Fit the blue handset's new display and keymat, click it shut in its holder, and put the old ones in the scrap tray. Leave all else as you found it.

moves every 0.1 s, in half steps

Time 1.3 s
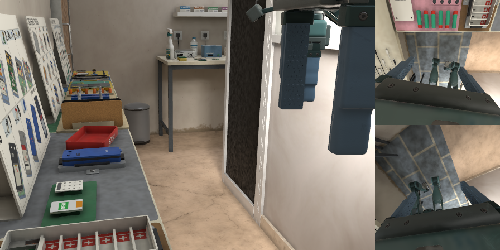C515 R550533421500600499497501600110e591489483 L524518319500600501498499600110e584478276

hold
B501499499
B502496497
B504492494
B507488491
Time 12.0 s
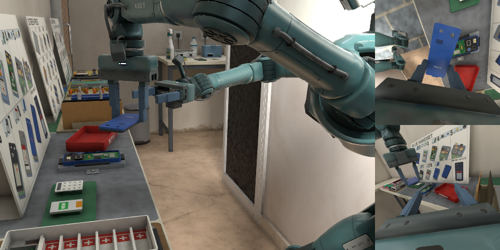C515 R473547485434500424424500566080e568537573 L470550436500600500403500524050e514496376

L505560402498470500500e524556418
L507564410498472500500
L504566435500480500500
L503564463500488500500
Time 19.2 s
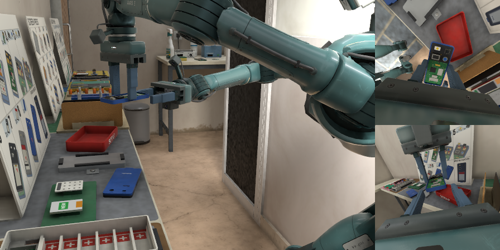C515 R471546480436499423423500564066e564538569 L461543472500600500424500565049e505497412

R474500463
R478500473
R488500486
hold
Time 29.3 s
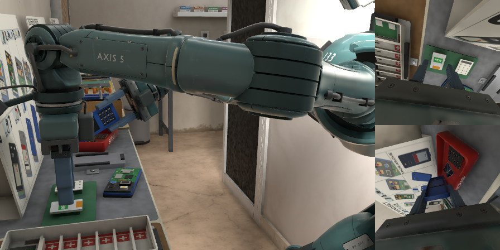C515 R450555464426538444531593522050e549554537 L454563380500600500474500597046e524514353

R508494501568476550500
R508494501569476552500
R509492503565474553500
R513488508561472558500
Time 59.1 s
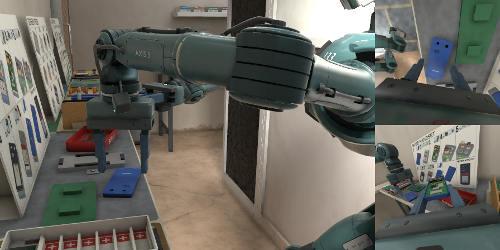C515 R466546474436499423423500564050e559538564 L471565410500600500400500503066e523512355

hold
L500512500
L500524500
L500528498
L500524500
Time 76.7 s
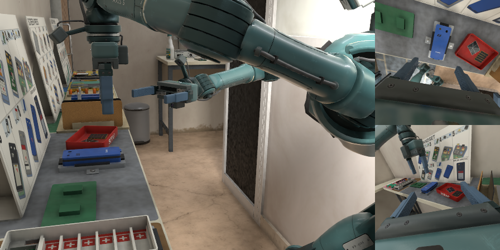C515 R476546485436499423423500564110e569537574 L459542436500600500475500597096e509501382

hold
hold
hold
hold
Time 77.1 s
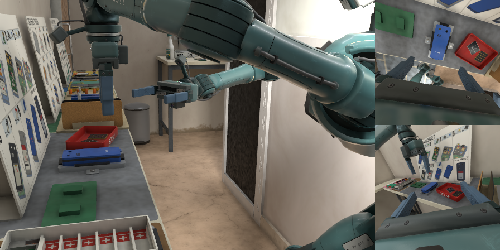C515 R476546485436499423423500564110e569537574 L459542436500600500475500597110e509501382

hold
hold
hold
hold
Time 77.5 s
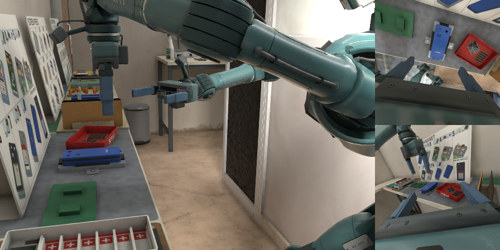C515 R476546485436499423423500564110e569537574 L459542436500600500475500597110e509501382

hold
hold
hold
hold
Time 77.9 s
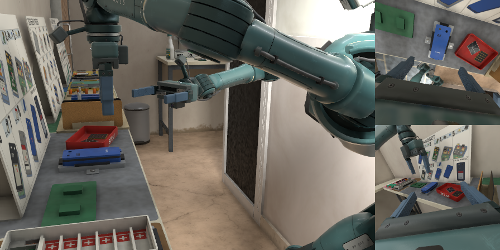C515 R476546485436499423423500564110e569537574 L459542436500600500475500597110e509501382

done
